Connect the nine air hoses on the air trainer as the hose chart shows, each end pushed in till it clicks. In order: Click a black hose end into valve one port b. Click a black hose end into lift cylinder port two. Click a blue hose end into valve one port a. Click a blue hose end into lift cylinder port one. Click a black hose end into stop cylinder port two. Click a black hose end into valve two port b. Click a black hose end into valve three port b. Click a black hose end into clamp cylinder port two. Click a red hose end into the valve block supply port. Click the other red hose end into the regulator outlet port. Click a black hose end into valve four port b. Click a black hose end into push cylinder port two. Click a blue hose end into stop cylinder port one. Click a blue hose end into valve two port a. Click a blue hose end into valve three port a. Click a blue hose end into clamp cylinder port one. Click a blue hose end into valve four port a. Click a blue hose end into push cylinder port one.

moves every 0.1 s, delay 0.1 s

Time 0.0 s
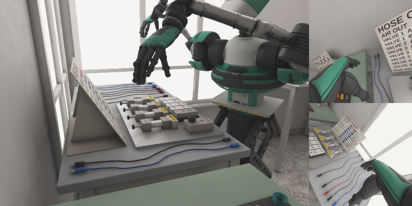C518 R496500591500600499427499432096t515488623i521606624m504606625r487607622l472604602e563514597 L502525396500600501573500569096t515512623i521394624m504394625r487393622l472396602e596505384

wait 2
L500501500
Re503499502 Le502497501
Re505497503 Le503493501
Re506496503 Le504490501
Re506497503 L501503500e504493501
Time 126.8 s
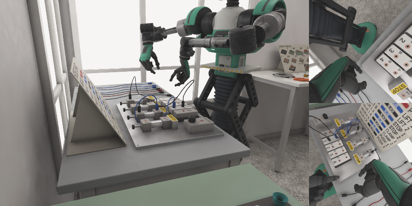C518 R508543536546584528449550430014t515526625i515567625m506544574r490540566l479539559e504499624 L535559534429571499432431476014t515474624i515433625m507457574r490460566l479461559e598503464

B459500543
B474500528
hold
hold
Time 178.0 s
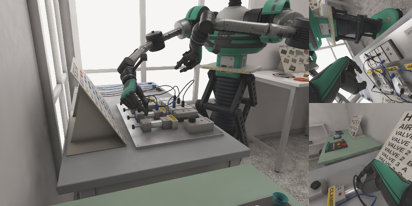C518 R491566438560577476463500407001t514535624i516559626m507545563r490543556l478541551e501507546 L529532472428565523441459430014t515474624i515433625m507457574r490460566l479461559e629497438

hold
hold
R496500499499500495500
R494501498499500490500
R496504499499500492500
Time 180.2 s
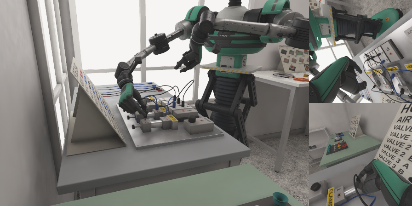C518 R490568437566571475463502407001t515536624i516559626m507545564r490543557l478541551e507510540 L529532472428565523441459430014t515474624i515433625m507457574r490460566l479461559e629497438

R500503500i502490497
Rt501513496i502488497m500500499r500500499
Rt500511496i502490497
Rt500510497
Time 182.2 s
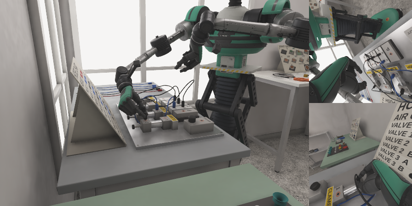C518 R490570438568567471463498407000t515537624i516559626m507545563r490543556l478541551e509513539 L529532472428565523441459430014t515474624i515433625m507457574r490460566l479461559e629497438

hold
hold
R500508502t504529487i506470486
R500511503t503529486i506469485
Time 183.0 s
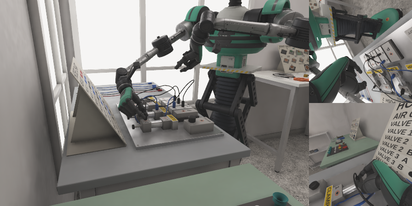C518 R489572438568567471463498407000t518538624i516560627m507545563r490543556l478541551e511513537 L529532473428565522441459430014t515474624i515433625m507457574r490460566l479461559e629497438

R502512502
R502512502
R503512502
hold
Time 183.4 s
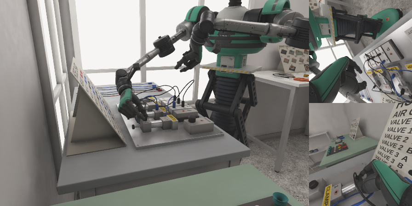C518 R489573438568567471463497407000t520538624i516560627m507545563r490543556l478541551e513513535 L529532473428565522441459430014t515474624i515433625m507457574r490460566l479461559e628497438

hold
R502507502
R502503501
R501499501
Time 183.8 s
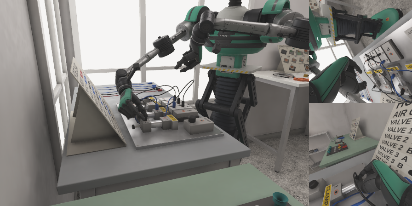C518 R489573438568567471463498407000t519538624i515560627m507545563r490543556l478541551e511513537 L529532472428565523441459430014t515474624i515433625m507457574r490460566l479461559e629497438

R501497501
R501497501
hold
hold
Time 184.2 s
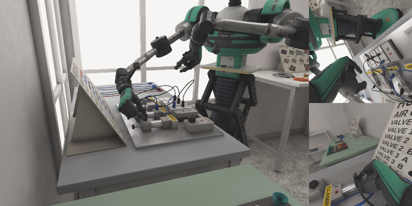C518 R489572438568568472463499407000t518538624i515560627m507545563r490543556l478541551e509513539 L529532472428565523441459430014t515474624i515433625m507457574r490460566l479461559e629497438

Rt501520491i505474489
R501499501t500507498i501491498
Rt500499500i500501500
R500498501t500499500
R496493502t500498500i500501499
R491486505t500497500i500501499
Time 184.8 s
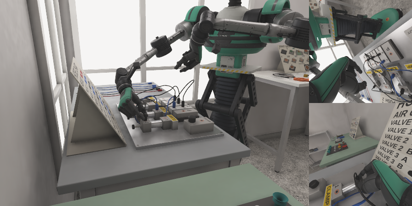C518 R489571439568568472463499407002t518537624i515563627m507545563r490543556l478541551e509513539 L529532472428565523441459430014t515474624i515433625m507457574r490460566l479461559e629497438

R487475511t499494500i499504499m500500502r500499501l500499501e479488521
R487468516t498491500i499507499m500498504r500500503l501498503e472483532
R492464522503501502500i500504499m500499507r500499504l501498505
R500465527506503503500t498495501m499500504r500498507
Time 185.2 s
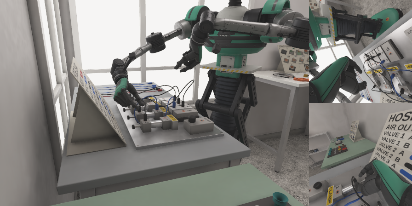C518 R484560445567569473463500407011t517529624i515568625m507543567r490542559l479539554e498507552 L529532472428565523441459430014t515474624i515433625m507457574r490460566l479461559e629497438

R507465531509506504500m499500503
R514468534512509505500t499499500i500499500m500500502r500499504l500500502
R519471537515513506500m500500502r500500502
R521475540515517506500m500500502r500500502l500500502e492441538
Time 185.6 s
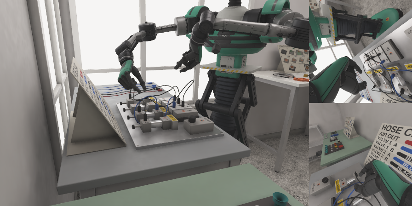C518 R489547459559577476450511414014t516527624i515568625m506543570r490540565l479539557e488489572 L529532472428565523441459430014t515474624i515433625m507457574r490460566l479461559e629497438

R522479541515520505500m500500502
R521482540514524502500m500500502l500500502
R519485538512527501500m500500502
R515489535511528499500m500500502
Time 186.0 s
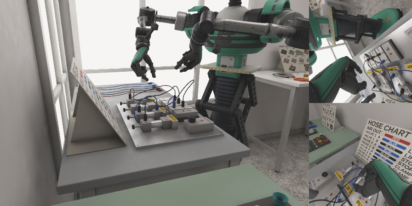C518 R497539475548584473424523439014t516526624i515568625m506543572r490540566l478539559e489471585 L529532472428565523441459430014t515474624i515433625m507457574r490460566l479461559e629497438

R512491532510528497500m500501502
R509493528509529494500e503491510
R506495525508529493500e503492505
R504497522508528492500e502493502
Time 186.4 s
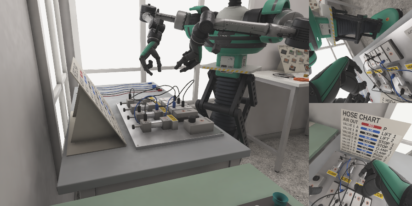C518 R501537487542584464409535477014t516526624i515568625m507544574r490540566l478539559e490468592 L529532472428565523441459430014t515474624i515433625m507457574r490460566l479461559e628497438

R502499520508527491500
R500498517508527489500
R499500516508527488500
R497501513507527487500
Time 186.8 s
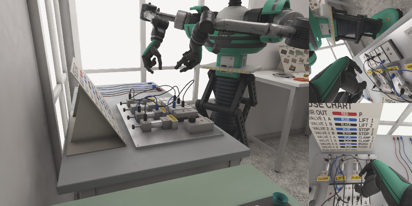C518 R502536495539582457415550517014t516526624i515568625m507544574r490540566l478539559e490467593 L529532472428565523441459430014t515474624i515433625m507457574r490460566l479461559e629497438

R496501510507526487500
R496502508507524486500e500498494
R497502505506521487500
R497501503504516490500
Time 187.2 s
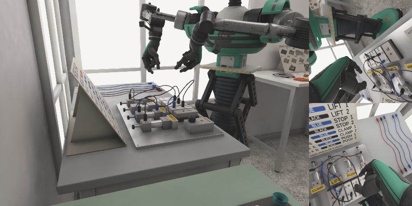C518 R501537498539578451437561548014t516526624i515568625m507544574r490540566l478539559e490467591 L529532472428565523441459430014t515474624i515433625m507457574r490460566l479461559e629497438

R499500501503510494500
R499500500502505497500
R500500500
hold
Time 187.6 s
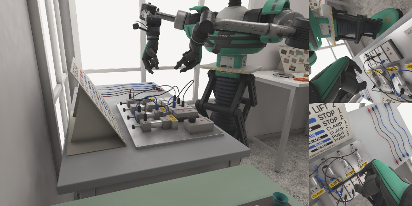C518 R500537498538577450446563556014t516526624i515568625m507544574r490540566l478539559e490467590 L529532472428565523441459430014t515474624i515433625m507457574r490460566l479461559e629497438

hold
R497500503497500496500 L501501505498498500500
R493502508493501491500 L503502511496496499500
R491507521490501485500 L505504521495494499500
R490511534488500481500 L507506529494494499500
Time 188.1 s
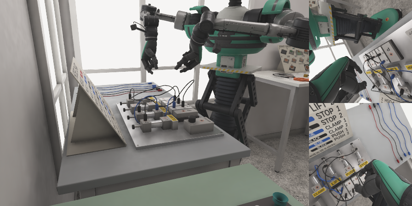C518 R499538500544571445452571552014t516526624i515568625m507544574r490540566l478539559e490472599 L529533475427567518444457429014t515474624i515433625m507457574r490460566l479461559e629496438

R492515545489498479500 L508507533494494499500
R495517550490497479500 L508507532494495499500
R498518551493496481500 L508507530495495500500
R500518550495495483500 L508507527496495500500
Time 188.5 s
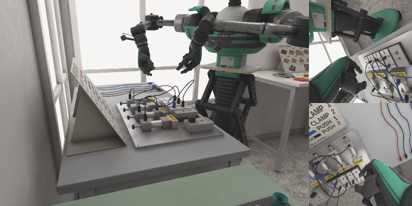C518 R496543519563546437475589539014t515526624i515568625m507544574r490540566l478539559e498483621 L532536488427568505449451429014t515474624i515433625m507457574r490460566l479461559e628495438

R502518550499493486500 L508506526497496499500
R503518550502493488500 L506506524497497499500e490495502
R504518549506492490500 L505506523496497499500
R505517549509491493500 L506505523496496500500
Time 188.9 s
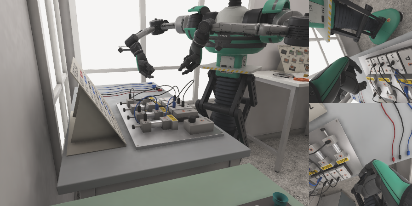C518 R497550540575531442490593537014t515526624i515568625m507544574r490540566l478539559e505487630 L535539498428569497453448429014t515474624i515433625m507457574r490460566l479461559e624494439

R506517548514491496500 L506505522497496500500
R507516547518491498500 L505505520497497499500
R507516545522491501500 L505504518497497499500
R508517543525491503500 L505504517497497500500
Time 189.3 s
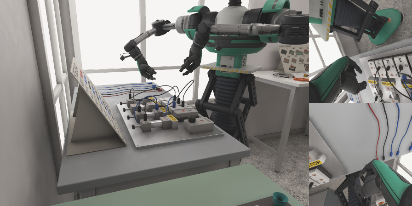C518 R500557561583537459490584553014t515526624i515568625m507544574r490540566l478539559e508487633 L537541506429569490456445429014t515474624i515433625m507457574r490460566l479461559e619493440

R508516539528492505500 L504504515497497500500
R507514533529493507500 L503503513498497500500
R506513528529494508500 L503502511498498499500
R506513523529495508500 L502502509498498499500
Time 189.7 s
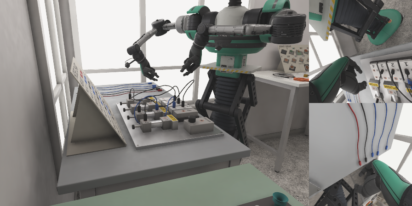C518 R504564577583553484478557579014t515526624i515568625m507544574r490540566l478539559e506487631 L539543512429569484460442429014t515474624i515433625m507457574r490460566l479461559e614493442

R506513520529496509500 L502502507498498500500
R506512517528496509500 L501501506498498500500
R505512513526497509500 L501501505
R504512510523498508500 L501500504499499500500
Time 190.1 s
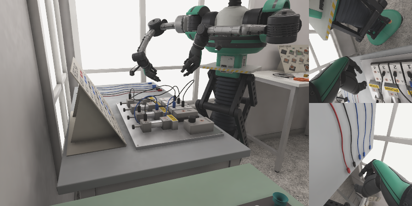C518 R506570587577563513469519593014t515526624i515568625m507544574r490540566l478539559e499488622 L539543515430569480461440430014t515474624i515433625m507457574r490460566l479461559e611493444

R503511507515499506500 L501500503499499500500
R502510505506500503500 L501500502499499500500
R501507503 L501500501499499499500
R501504502500500500500
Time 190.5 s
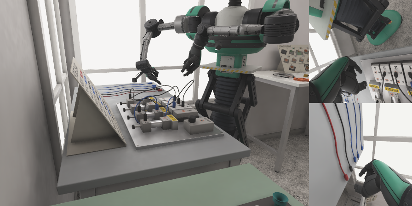C518 R507575590572565525468499595014t515526624i515568625m507544574r490540566l478539559e496489616 L540544516431569478462439430014t515474624i515433625m507457574r490460566l479461559e609493445

hold
hold
R500499499
L500500500
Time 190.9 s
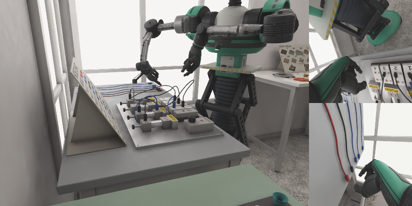C518 R507575591572565525468499595014t515526624i515568625m507544574r490540566l478539559e496489616 L540543516431569478462439430014t515474624i515433625m507457574r490460566l479461559e609493445

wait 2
R500505500
R500510499500501500500
R501516498
R501519498500501500500
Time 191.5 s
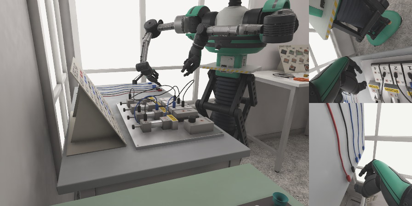C518 R507578590572565524469499595014t515526624i515568625m507544574r490540566l478539559e495490614 L540544516431569478462439430014t515474624i515433625m507457574r490460566l479461559e609493445

R501519499
R500516500
R500512500
R500509500
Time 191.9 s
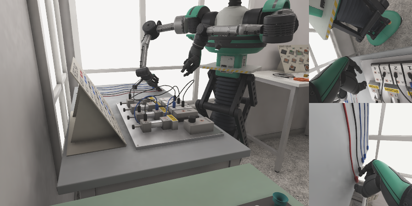C518 R507585590573564524469499595014t515526624i515568625m507544574r490540566l478539559e493493609 L540544516431569478462439430014t515474624i515433625m507457574r490460566l479461559e609493445

R500505500
hold
hold
hold
